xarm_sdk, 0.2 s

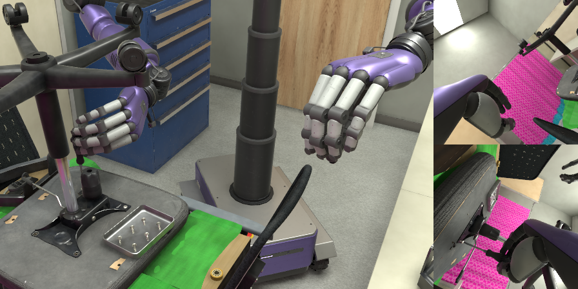R 436 -715 904, 18 -96 -19, 98 17 10, 26, tips 25 55 217, 36 106 219, 7 109 219, -22 104 212, -48 107 191. L 951 -256 1123, 31 -45 -83, -19 83 -52, 30, tips 26 -54 218, 37 -110 219, 7 -110 219, -22 -111 213, -48 -115 191. Camera 1647 -705 1605, -81 26 -52, 29 96 2
right.set_servo_cartesian([436.4, -715.5, 904.2, 151.5, 77.4, 71.7])
right.set_gripper_position(133)
right.move_thumb(25.3, 55.2, 217.2)
right.move_index(36.3, 106.2, 219.2)
right.move_middle(6.7, 109.1, 219.0)
right.move_ring(-22.3, 104.2, 212.1)
right.move_little(-48.3, 106.6, 190.9)
left.set_servo_cartesian([951.1, -255.9, 1122.6, -147.8, 9.8, -160.7])
left.set_gripper_position(151)
left.move_thumb(25.9, -53.7, 217.9)
left.move_index(36.5, -109.8, 219.5)
left.move_middle(7.2, -109.7, 218.8)
left.move_ring(-21.7, -111.2, 212.8)
left.move_little(-48.0, -114.7, 191.1)

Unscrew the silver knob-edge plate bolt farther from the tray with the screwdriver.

right.set_servo_cartesian([433.7, -718.8, 901.6, 151.8, 77.4, 81.1])
right.set_gripper_position(59)
right.move_thumb(25.9, 81.2, 209.2)
right.move_index(35.5, 86.3, 212.3)
right.move_middle(7.2, 104.9, 217.7)
right.move_ring(-21.8, 100.7, 211.0)
right.move_little(-48.5, 107.3, 190.9)
left.set_servo_cartesian([952.0, -255.7, 1122.6, -147.8, 9.9, -160.7])
left.set_gripper_position(152)
left.move_thumb(26.0, -53.8, 218.0)
left.move_index(36.5, -110.2, 219.9)
left.move_middle(7.2, -109.9, 218.9)
left.move_ring(-21.7, -111.1, 212.8)
left.move_little(-47.9, -115.1, 191.1)
